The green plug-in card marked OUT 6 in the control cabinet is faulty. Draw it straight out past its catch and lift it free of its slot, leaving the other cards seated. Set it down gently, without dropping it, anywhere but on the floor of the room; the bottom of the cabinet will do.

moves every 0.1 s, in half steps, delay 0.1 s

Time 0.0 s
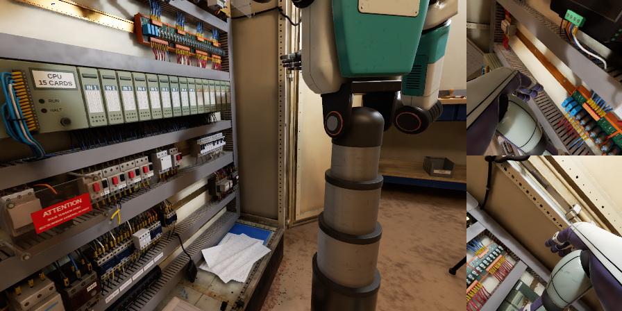C514 R557460497404503528527490596093t515490622i521603619m504605623r487605619l472601598e642517421 L465421440449556566574489566093t515510622i521397619m504395623r487394619l472398598e472369359

hold
R498500500 L500510498494502497500e485510504
R496504501498500502500 L499524496485506492500e466524512
R490508503496498503500 L497540494477508487500e458530513
R488508502493498505500 L495552489472510484500
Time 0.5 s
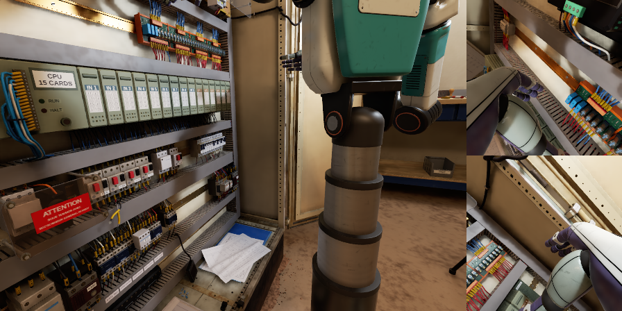C514 R556461498404502528527492596093t515490622i521603619m504605623r487605619l472601598e641518421 L465425439454563563575491565093t515510622i521397619m504395623r487394619l472398598e468371360

R488510502493498507500 L500560488468514482500
R488512502493498507500 L502562486466516480500
R486514502493498505500 L502564484467516476500e474526499
R484512502493496505500 L502564480467518474500e472530497
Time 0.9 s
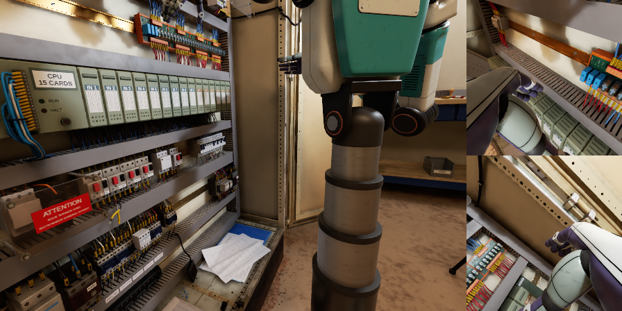C514 R553463498403499526526498597093t515490622i521603619m504605623r487605619l472601598e638519420 L466439436470582549581495558093t515510622i521397619m504395623r487394619l472398598e461377362

R483512504491496507500 L504560480469520474500
R485514504491498507500 L506558483471520472500
R483514504491498507500 L508558483475520471500
R483516504491496507500 L510556483479522471500
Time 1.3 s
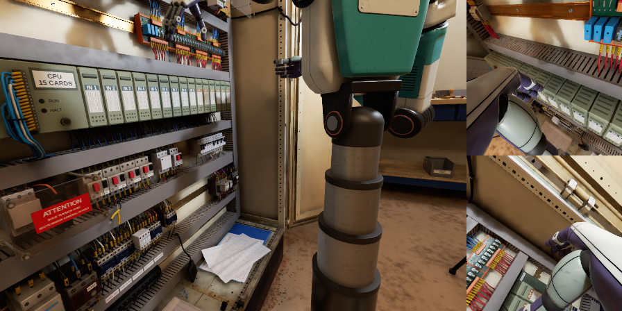C514 R550466499403496524524505597093t515490622i521603619m504605623r487605619l472601598e635520419 L467453431494595531587490548093t515510622i521397619m504395623r487394619l472398598e454385361

R483516504491496507500 L510554483481524471500
R481516504489498507500 L510552485482526469500
R479518503487498508500 L510554487486526468500
R479518503487496508500 L509556489490528467500
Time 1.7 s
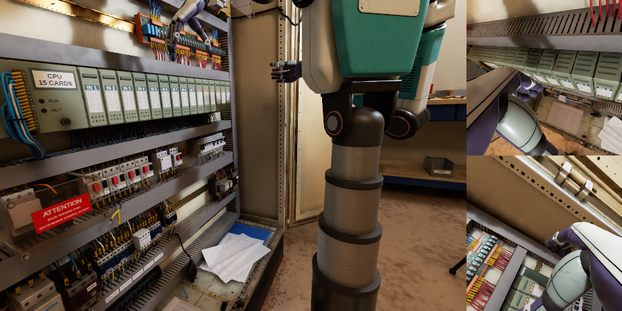C514 R545469500403492522521514597093t515490622i521603619m504605623r487605619l472601598e631521418 L471465427521596516591475533093t515510622i521397619m504395623r487394619l472398598e446397358

R479518505487496508500 L511552491494530467500
R479518505487496508500 L511550493498530469500
R479520505487496510500 L508552497502530470500
R479520507485496510500 L508552501504530470500e478632479
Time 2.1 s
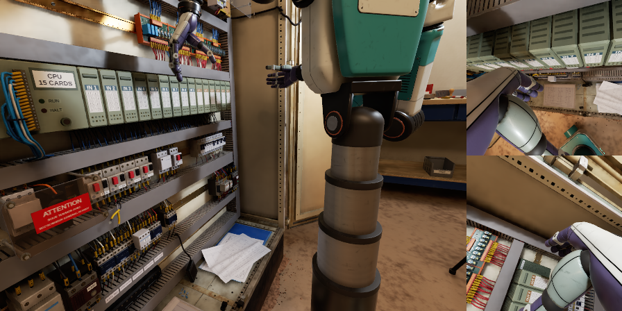C514 R541474501403488520516525595093t515490622i521603619m504605623r487605619l472601598e627522418 L474477425546589505588454514093t515510622i521397619m504395623r487394619l472398598e439416353

R477522507485496510500e493500507 L509554507507530473500e488648486
R477522509483496510500e504496517 L508558513511532475500e501650490
R477524509480496512500e498496514 L512560518515532478500e511624491
R477522509480496512500 L513562524516532482500e513588490
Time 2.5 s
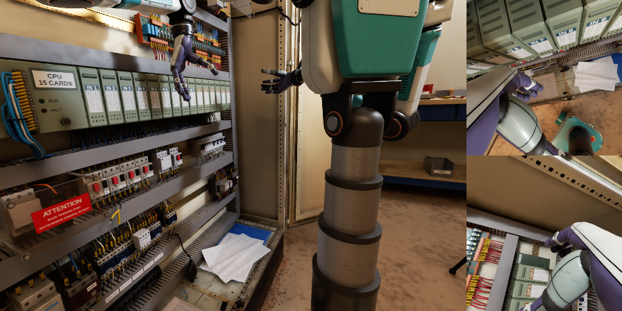C514 R536478503403482519511538592093t515490622i521603619m504605623r487605619l472601598e625522419 L476489427564577497577436491093t515510622i521397619m504395623r487394619l472398598e436447350

R474524511480494514500e487498508 L518566532520534486500e512558500
R474524513478494515500e494496515 L523568543522534489500e509548511
R476526513476496515500e492496515 L529566556521536493500e512564532
R474526513474496515500e490496515 L538562569523536497500e521588555
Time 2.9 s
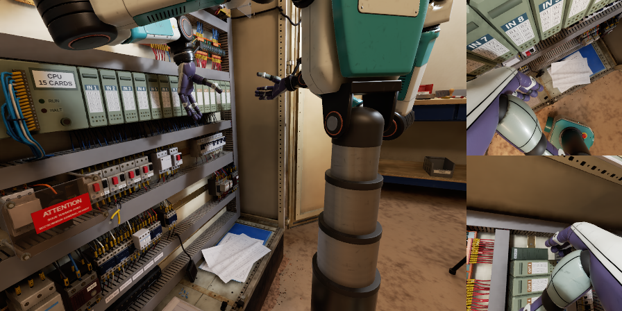C514 R530483506405475519502553585093t515490622i521603619m504605623r487605619l472601598e623522421 L481503435570571490563432463093t515510622i521397619m504395623r487394619l472398598e439462350

R474524515472496517500e492494519 L546554580524536505500e529596574
R476524515471496519500e497492522 L554542587523536511500
R476526515474498517500e499492522 L557524592520534515500
R478522515474498517500e492494517 L559508594520534521500
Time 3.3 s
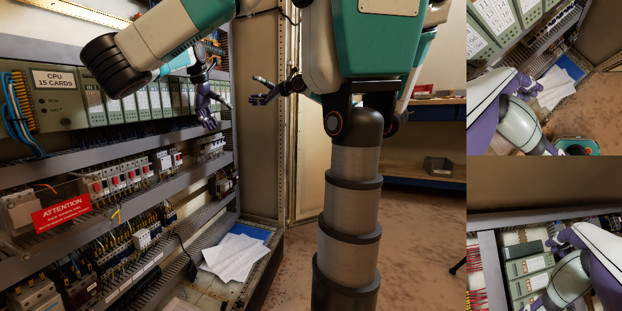C514 R524489509408467522492569572093t515490622i521603619m504605623r487605619l472602598e621521425 L491514452563575482551442436093t515510622i521397619m504395623r487394619l472398598e445481366

R478522513474498517500e483498508 L555494592519530525500
R480520512476500517500e477500503 L552482587517528528500
R480520512476500515500e474502501 L546468580514524532500
R478520511476500515500e472502499 L543454578514524534500
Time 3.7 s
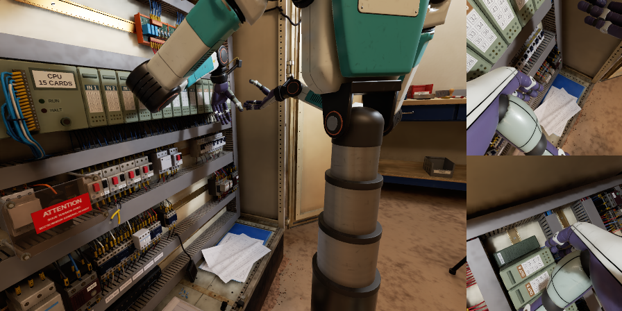C514 R520493512413460529482580557093t515490622i521603619m504605623r487605619l472601598e618520427 L502513472543588480543460419093t515510622i521397619m504395623r487394619l472398598e453490390

R480518512476500515500 L537444571514522536500
R481518510478500515500 L532438563513518538500e515438593
R483518510478502513500 L526432554513516538500e500408585
R481518510478502513500 L518426549511514538500e499394576
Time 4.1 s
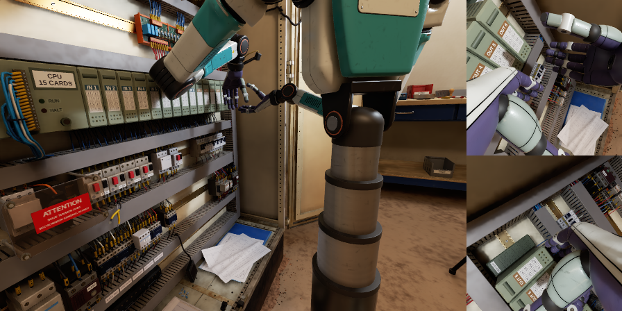C514 R516498515418456536472586543093t515490622i521603619m504605623r487605619l472602598e612520427 L509501487514598484538480410093t515510622i521397619m504395623r487394619l472398598e459482412

R481518508478502511500 L513422540509510537500e505388569
R483516508480502512500 L510418533509508539500e511382560
R485514506482502512500 L505424525508504535500e514394546
R487510504485502508500 L502436518507502527500e512414530
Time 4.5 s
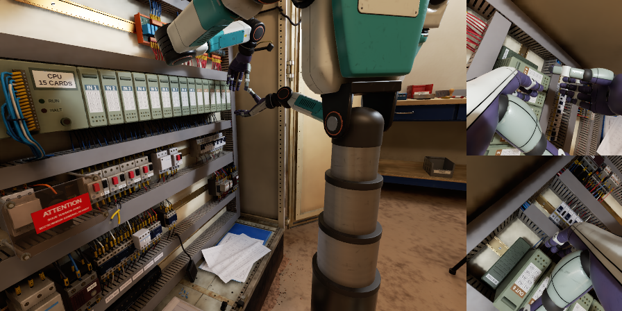C514 R512502517423454544464589529093t515490622i521603619m504605623r487605619l472601598e606520426 L510484496484598491535497406093t515510622i521397619m504395623r487394619l472398598e460458427

R494508501491500505500 L499460510504502517500e508446515
R498502500496500501500 L500482502
R500500500 L500496498502500502500
R498500498500500500500
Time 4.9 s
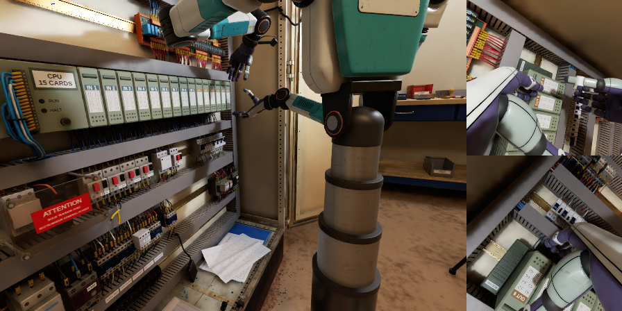C514 R511503518425455547462589524093t515490622i521603619m504605623r487605619l472601598e604520426 L510477498474596493534503406093t515510622i521397619m504395623r487394619l472398598e462445432

L500500500500500500500
hold
hold
Lt507496501i500497499m500499500
Lt534477502i501491496m500490498r500496499
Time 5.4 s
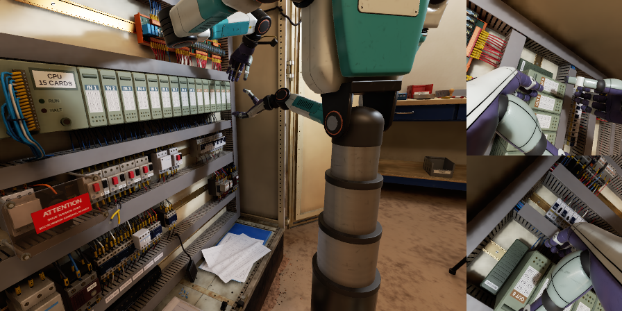C514 R510503518425455547461589524093t515490622i521603619m504605623r487605619l472601598e604520426 L509477498474596494534503406093t515510622i521397619m504395623r487394619l472398598e462445432

Lt556447489i503477487m500481494r498486493l497496497
Lt551422469i505471479m500465482r497476485l494491493
Lt515414454i504474478m500470481r496471477l491485487
Lt487436462r497479481l492485485
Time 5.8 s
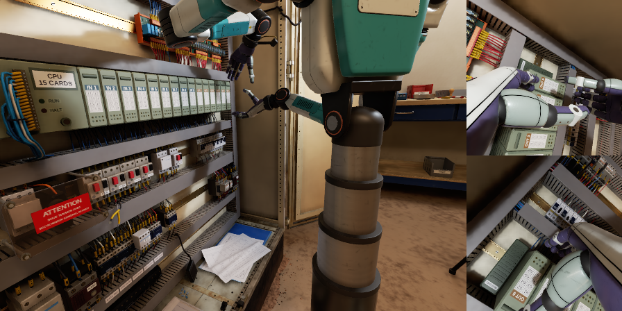C514 R510503518425455547462589524093t515490622i521603619m504605623r487605619l472601598e604520426 L509477498474596494534503406073t572462613i524375607m504374616r486380613l469394596e462446432

Lm501491491
Lt486486491m501494494r499496495
Lt492494497l499499499
R495502507 L493504505t495497499m500497497e496492498
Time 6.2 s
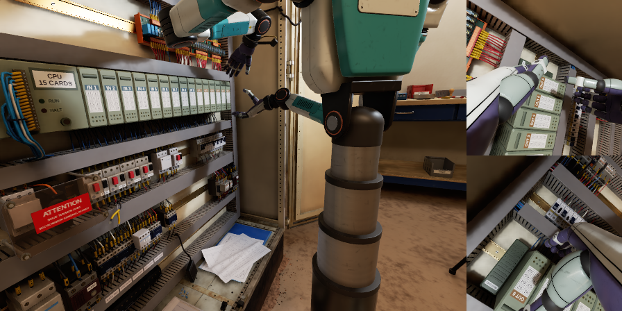C514 R510503518425455547462589524093t515490622i521603619m504605623r487605619l472601598e604520426 L509477498474596494534503406027t560399575i526360593m505353600r483359594l461380581e462446432

R484508518 L484512516t497499501e493482495
R473506523 L473512523e491484493
R465500522 L465508522
R464494518e475482525 L463504520t501501500
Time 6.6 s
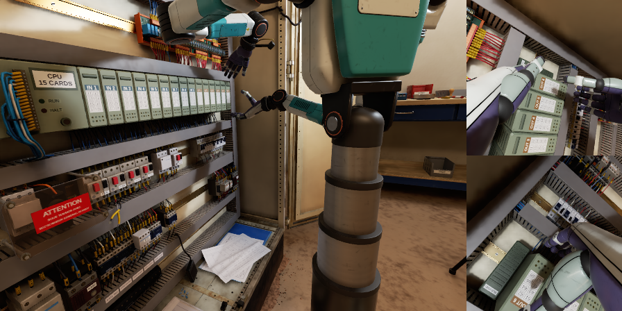C514 R507504521425454547461589524093t515490622i521603619m504605623r487605619l472602598e601519429 L506479501473596493534503406026t556396574i526360593m505350597r483359593l461380581e461443431

R468492516e486482531 L468506516
R478490513e493486527 L476510511t500500499
R487488508e494492515 L487514506t500499500
R494484501e493494505 L494516501
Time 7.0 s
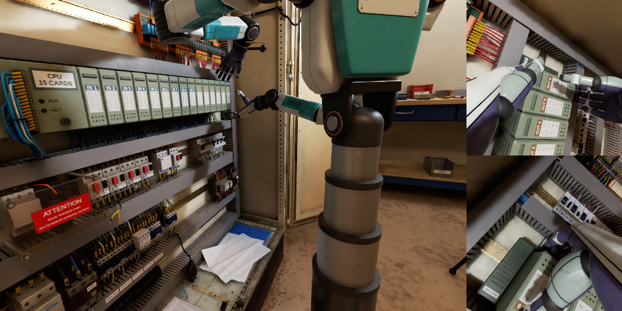C514 R500503525425454547461589524093t515490622i521603619m504605623r487605619l472601598e598515435 L499481504474596493534503406027t556397574i526360593m505350597r483359593l461380581e459444429

R498482500 L498522498i500502502
R500482500 L501530494i501502502
R500480500 L501538492i501502502
R500476500 L501544492i502503504m501503503
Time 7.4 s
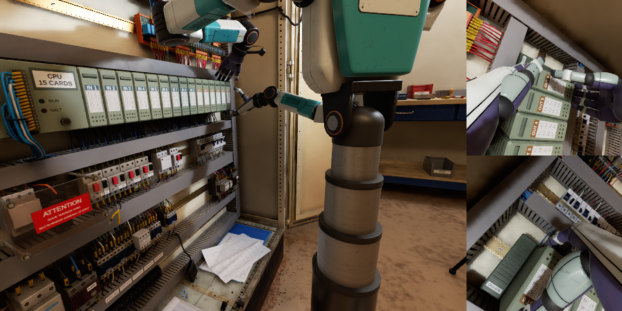C514 R500500525424455547462589524093t515490622i521606618m504608622r487606619l472601598e596514435 L499484505473596496534506406029t556396574i525357588m504348594r483359593l461380581e458445428

R498474502i500496502m500495501e503496510 L501544492i503506508m502504505
R500476500i500493503m500492502r500495502 L503540492m503507509
R504478499i499491504m500490503 L505536493i504509512m504509512
R508480497i499488504m500488503r500492503 L509532489i504510514m505510514
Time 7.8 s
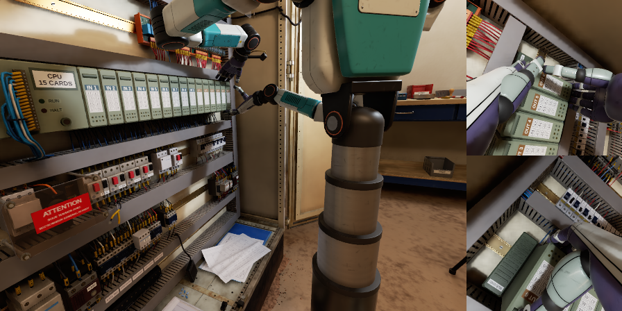C514 R500499525424456548463590524093t515490622i522611616m504612621r488611617l472602598e597514436 L499488504472596501534511407033t556396574i523353581m501344587r482357591l461380581e457447427

R513480494i499487505m500486503r500490504 L514530486i505512516m505511515r501503503
R519480492i499485505m500484503r500489504 L520528482i505514518m506512516r502503504
R524480489i499484506m500483503r500488504 L525528479i506515520m507514518r502504505
R526480487i499483506m500481503r500487504 L532528474i506517521m507515519r502503504
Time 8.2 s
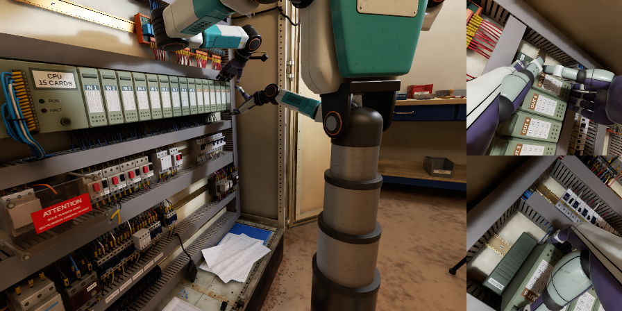C514 R501499524424456548463590524093t515490622i521610616m504613621r487611617l472602598e599515435 L500488504472596502536512407033t556396574i522352581m501343587r481356590l461380581e458448427

R522472489i500482506m500481503r500487504 L527526475i507517520m507514516r501504505
R519474490i500481506m500480503r501487504 L525528477i508517519m507515517
R526474487i500481506m500480503r501487504 L532526474i508518519
R532474484i500481505m500480503 L538524470i507519520
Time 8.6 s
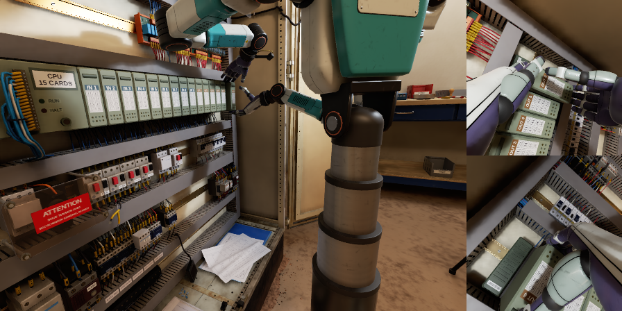C514 R507500521423458548465591522093t515490622i521607617m504609622r487608618l472602598e603518432 L506488501472596502535512407030t556396574i525355586m504346592r483359593l461380581e460448429

R534474482i500481505m500480503r501488504 L540522469m505515516e522488521
R534474482i500481505 L542524469i506519519m504515516r499500500e520476521
R539472481i500481505m500480502e540506489 L544526467m503516516r499498498e523472523
R536472482i500481505 L540528467i504519518m502516516e526484521
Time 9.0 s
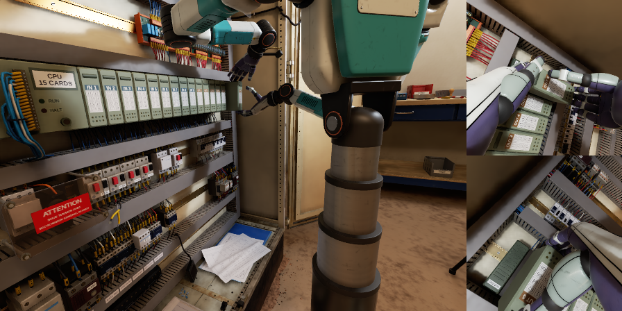C514 R515501516423458548465591522093t515490622i521606618m504607623r487605620l472602598e610520427 L515486497472596502534512407028t556396574i528358590m507349595r483361595l461380581e463444433

R530470486i500481505 L534528472m501515515r500499498e520490517
R517470492 L519530478i503519517m501515515r500499499e517494512
Rm500481502r501491502 L508530485m501515514
R498470504 Lm501515514
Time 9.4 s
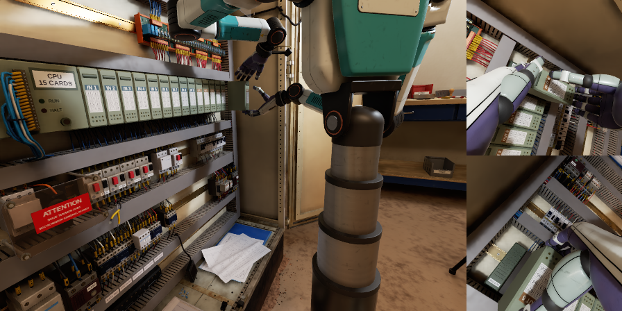C514 R522501513423458548465591522093t515490622i521604619m504606623r487604620l472602598e618521424 L522486493472596503534513407026t556396574i528359591m506350597r483359593l461380581e467439436

Lm501515514
Rm501480502 Lr500500499
Rr501491503 Li504518517r500501500
R503478504504498502500i500481505 L505538489477498491500m502514513
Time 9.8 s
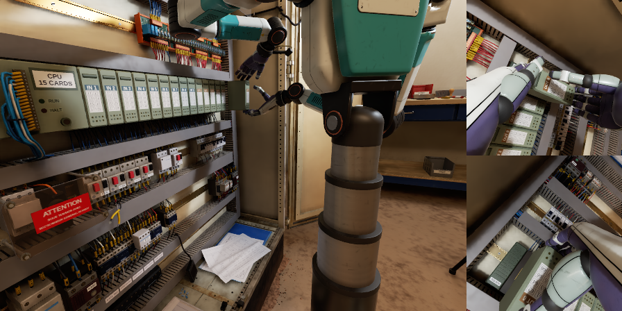C514 R523501513423458548465591522093t515490622i521604619m504606623r488605619l472602598e618521424 L522486493472596503534513407026t556396574i527360592m505351597r483358592l461380581e467439436

R515486508505496495500r501491503 L517546492476496483500i505519517
R531496510506492487500e530492522 L531556496475494475500
R543502511505488478500m500479502e533490522 L543564497476492467500m502514514r500500501
R547506512503486474500r500491502e541484529 L549570498479490461500i506518516
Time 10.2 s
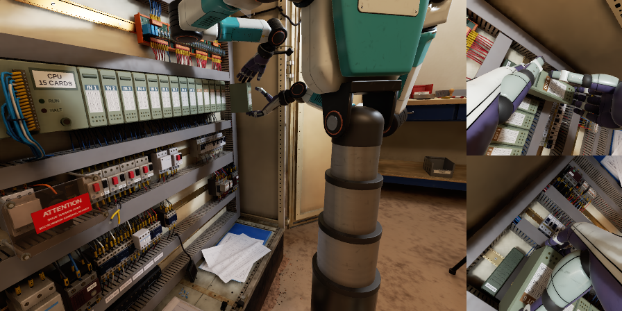C514 R527503514418465545472594521093t515490622i522604619m505606623r488605620l472602598e622520427 L525488494481598502538510408026t556396574i526359592m504351597r483359592l461380581e468442437

R543506511505486474500e546476536 L551570496479492461500i506519516r500499500
R539508513505486474500m499479502 L553570497479492461500i506519517
R537510513505484476500 L553570495481492461500i506520517m503514514
R533510510507484477500i499480505m500478502r500492502 L553572495483494462500
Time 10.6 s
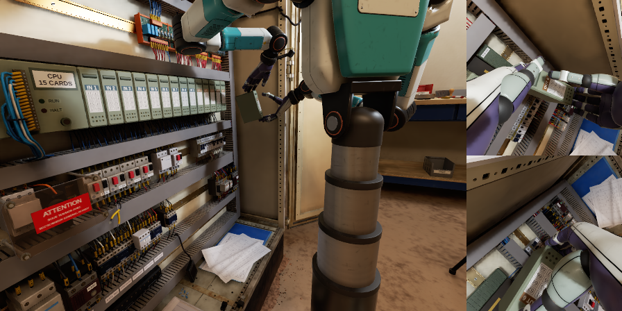C514 R538510516408487537494598520093t515490622i522604619m504606623r488605619l472602598e633516433 L535496496505600502548499412026t556396574i526359591m504350597r483358593l461380581e470450437

R529512508507484475500 L555572493483496460500i506520518
R527516507505484474500 L557572493483496460500
R525518509505482476500r500492503 L557574493485496460500i507521518m503514514
R521520507505482476500 L558576491487498458500
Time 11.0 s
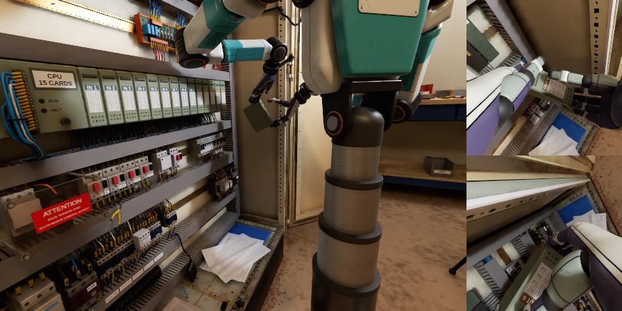C514 R548518518404509527515596522093t515490622i521604619m504606623r487604619l472602598e641510439 L544505498528596506556489418027t556396574i526359591m504350596r483358592l461380581e471461436

R518524502505482474500r501493503 L558576489487500458500i507522519
R510528499507484475500 L554576487489502456500
R504532497507484477500m500477501 L552578486491504457500
R493538491505484474500i500479505r500495501 L544582483493506457500i507523519
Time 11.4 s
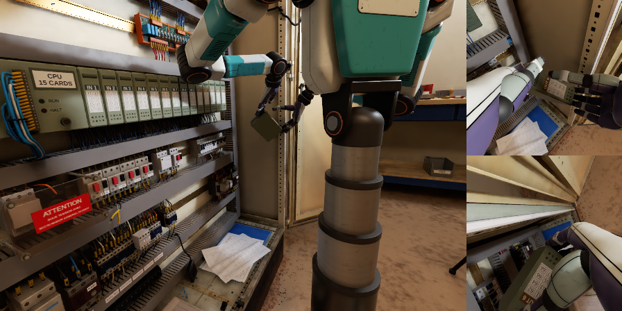C514 R556527520406531517535589528093t515490622i521604619m504606623r487605620l472602598e645505444 L551516499549586513560478423027t556396574i526359591m504350596r483358592l461380581e471473431

R484546486505486472500 L535586478494508455500i507523520m503514513
R465554475505488474500r500496501e470504512 L518590468496510453500
R442560465505490474500r501497501 L499592462500512454500i507524520m503514513
R425558456505490474500 L483588456500514456500
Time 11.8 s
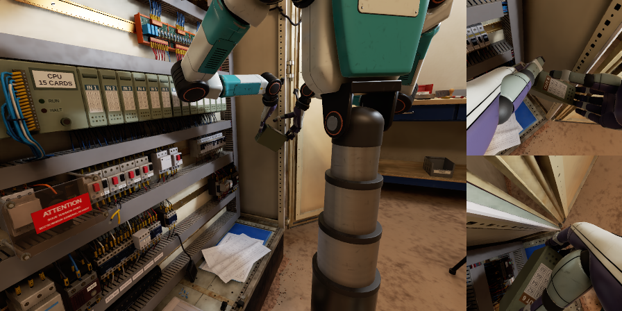C514 R558539519416552512553577535093t515490622i521604619m504606623r487605620l472602598e643503447 L552531497567571521559466427026t556396574i526359591m504351597r483358592l461380581e468486419

R412558449505490476500r501497500 L474580452499514458500m503514513
R404554446502490480500m500477501r500497500 L470570450499512460500m503514513
R399554441499488480500r500497500 L468564448501510460500i508524519
R395554440497484477500r500497500e403508506 L470556450499508460500
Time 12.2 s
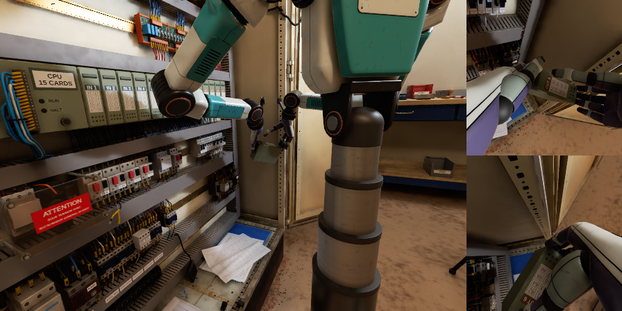C514 R546551512429569511567562542093t515490622i521603619m504605623r488606620l472602598e629507448 L539547489580554527554456428025t556396574i526360592m504352599r483358592l460380581e460494398

R397554441493480479500i500481504r500498500e400498512 L474548452497504459500e483498458
R403554441488478480500r500498499e402490512 L481540459495500459500e488494470
R408552442484476480500i499482504r500497500 L491534463493498461500i508523518m503511510e488490486
R414550445482474482500i499483504m500477502r500497500 L496524471492496465500m503510509e491490495
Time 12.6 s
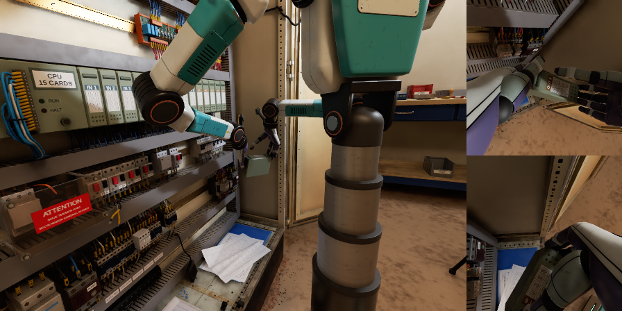C514 R529562503444583502573549548093t515490622i522602620m504605623r488606619l472602598e610506451 L524559479586537536551443436023t556396574i526361594m504354601r483358592l461380581e457497380

R418552445480472483500 L501520476492494467500i508522517m503509508e492490501
R432546449479474487500i500484504r500497501 L512512483494496471500i508521517m503508507e490488513
R447534455483482492500m501478502e432478496 L523500495497500475500m503507507e489488523
R464524465486488498500i499485504e458482499 L532490506502506480500i508519516m502506506e490486533
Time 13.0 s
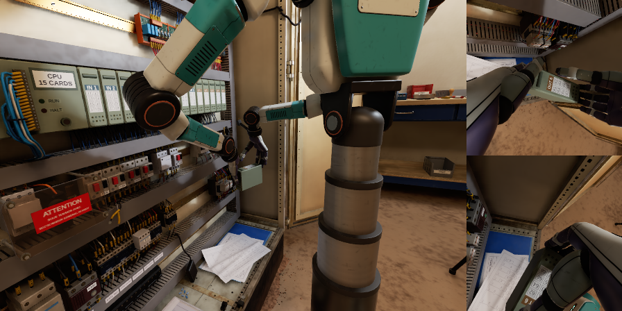C514 R517572496459590484571543556093t515490622i521602620m504605623r488605618l472602598e590501452 L515566471584528546550429451023t556396574i527362594m505355602r483358592l460380581e457498371

Rr500496502e480494496 Li508520516m502505505
Ri499485503 Li508520516m502504504
Ri499486503 Lm502504504
Rr500496502 Li508519516m501503504
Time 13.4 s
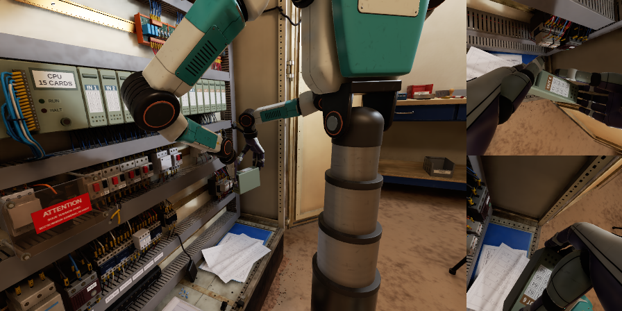C514 R514574495462590479570543558093t515490622i521602620m504604623r488605619l472602598e585498453 L513567471583526549550425456025t556396574i527360593m506353600r483358592l461380581e457498370

Rm500479501 Li507520517
Ri499487503r499497501 Lm500504505
R485508476 L543484511i507521518m500503504
Ri500488503
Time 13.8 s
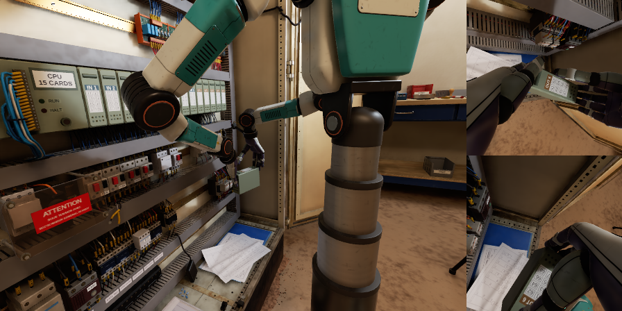C514 R514574495462590479570543558093t515490622i521602620m504604623r488604620l472602598e585498453 L513567471583526549550425456026t556396574i527359591m506351598r483358592l461380581e457498370

R485512476i500488503 L543486511
R485518476r500498501e492524485 L545494512i507522518m500503503e494500535
R487528476i500488503e492538481 L545502510m499503503e494514533
R487538474m500479502e494548481 L545512510i506522518m499503503e492522533
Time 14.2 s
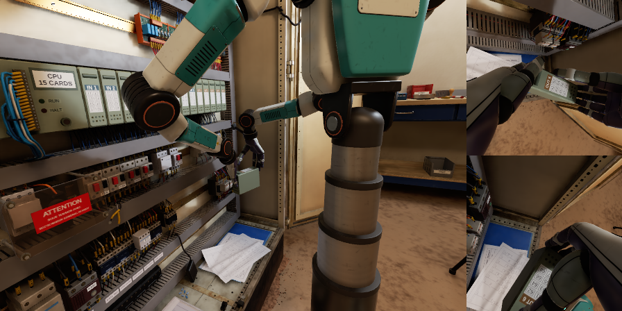C514 R514575495462590479570543558093t515490622i521603619m504605623r487605620l472602598e585500452 L513568471583526549550426455026t556396574i527359591m506351598r483358592l461380581e457499370

R487542476e494552483 L543516511e492526535
R487548476e492556483 L543524511m499502502e492532535
R487556476m501477502r501497501e490556483 L543530509i506522519m499504503e493534537
R487558476e488556482 L543534509e493534537
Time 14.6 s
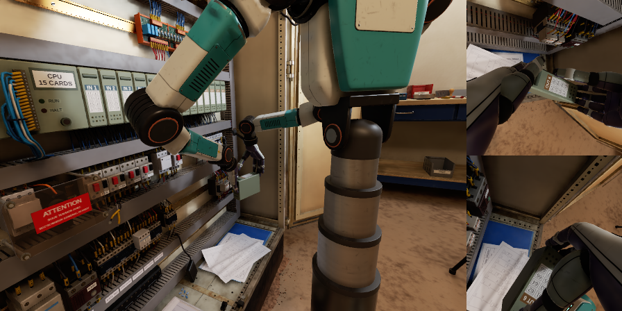C514 R514582494462590479570543558093t515490622i521604619m504606623r487606619l472602598e585510450 L513576471583526549549425455026t556396574i527359591m505350597r483358592l461380581e458508369

R487554478e490554485 L543530511i506523519e491532537
R487550478i500486504r500496501e494554487 L543524511m499502502e487530537
R487548476m500476502e495554489 L543522509i505524520m499501502e485530536
R487548476r500495501e495554489 L543522509e487530537
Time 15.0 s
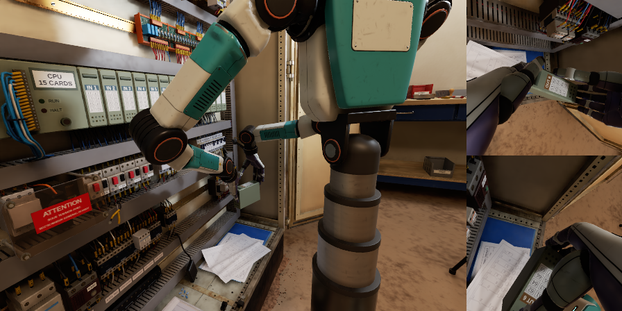C514 R514593494462590479569543558093t515490622i521604619m504607623r488607619l472602598e584521448 L513586471583526549549425455026t556396574i527359591m504351597r483358592l461380581e459518369

R489546476494500503500m500476501e495554489 L543520511e487530537
R489548476e495554489 L545522512m500503504e487532537
R487548476e495554489 L545522512i506524520m500504505e485532536
R487550476r500496501e493554489 L545524512m500503504e485532538
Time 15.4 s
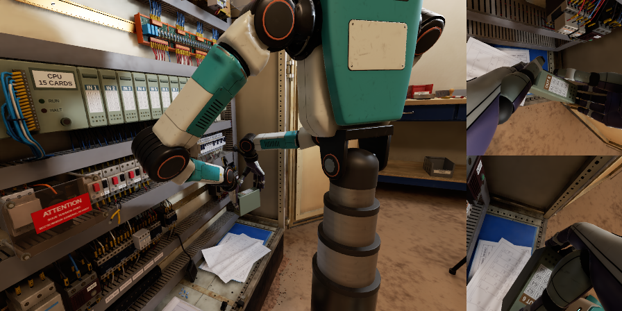C514 R514602494462590479570543557093t515490622i521603619m504605623r488605619l472602598e584532448 L513595470583526549549425455026t556396574i527359591m504351597r483358592l461380581e459528368

R487548476e493554489 L543522511i506525521e485530538
R487548476r500495502e493554489 L543520511m500503503e483530536
R487546476r500495502e495554489 L545520512i505525521m500502502e483532536
R487550476e494554487 L543524511509514489500e485532538
